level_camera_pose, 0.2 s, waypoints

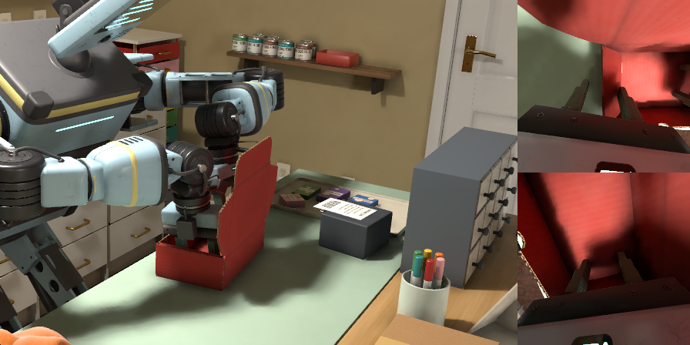R -73 604 1277, 13 99 5, 93 -11 -34, 50. L -17 567 1441, 21 97 -13, -56 2 -83, 52. Base. Camera 622, 2 31 95, 100 -6 0
R482651569513599505593489466050 L496642610521597487444502417052 B500500500

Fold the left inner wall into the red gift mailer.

R482653570514599505593488465051 L498639610535593487424520438070
